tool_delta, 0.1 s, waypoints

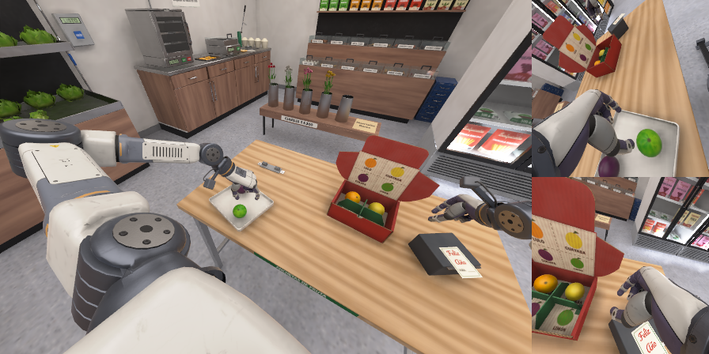R 529 462 332, -24 93 27, 72 -2 69, 14, tips 15 27 124, 15 67 125, 7 44 74, -10 40 66, -21 39 59. L -72 514 449, 0 100 6, -100 0 1, 39, tips 15 -10 124, 15 -84 126, 6 -43 74, -10 -40 66, -21 -39 60. Base. Head 43 42. Camera 629, 0 67 74, 100 0 0

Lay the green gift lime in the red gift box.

R501500501500500500499t500499500i499499499m500500499r500500499l500500500 L502520508500505500501t500500500i500500500m500500499r500500499l499499499 B500500500 E498500
